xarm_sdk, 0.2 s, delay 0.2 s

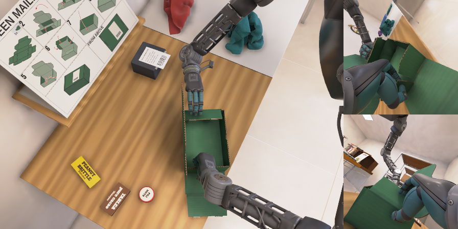R 383 44 95, -16 76 -63, -14 61 78, 54, tips 15 12 124, 21 79 126, 4 82 126, -13 79 122. L 350 255 35, 43 4 -90, 1 100 4, 0, tips 21 -35 106, 20 -48 108, 7 -45 62, -10 -43 55. Base. Camera 346 551 1138, 11 -41 -91, -98 -18 -4
right.set_servo_cartesian([382.6, 44.4, 94.9, 129.0, 0.8, -167.7])
right.set_gripper_position(474)
right.move_thumb(15.2, 12.1, 124.4)
right.move_index(21.1, 79.5, 125.7)
right.move_middle(3.6, 81.8, 125.5)
right.move_ring(-12.5, 79.0, 121.7)
left.set_servo_cartesian([350.4, 255.3, 34.9, 177.2, 25.5, 178.3])
left.set_gripper_position(0)
left.move_thumb(21.5, -34.7, 106.1)
left.move_index(19.6, -48.0, 107.9)
left.move_middle(6.5, -45.3, 61.5)
left.move_ring(-10.5, -43.0, 55.4)
base.move(0.0, 0.0, 0.0)

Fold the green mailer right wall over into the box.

right.set_servo_cartesian([383.4, 42.9, 85.5, 137.3, 1.0, -167.7])
right.set_gripper_position(393)
right.move_thumb(15.2, 17.7, 124.1)
right.move_index(21.2, 71.2, 125.2)
right.move_middle(3.7, 74.4, 125.5)
right.move_ring(-12.5, 73.6, 121.7)
left.set_servo_cartesian([351.2, 255.8, 30.9, 177.3, 25.4, 178.4])
left.move_thumb(22.9, -49.6, 96.2)
left.move_index(23.6, -33.1, 96.6)
left.move_middle(6.4, -45.0, 63.2)
left.move_ring(-10.5, -43.0, 55.3)
base.move(-0.1, 0.1, 0.0)
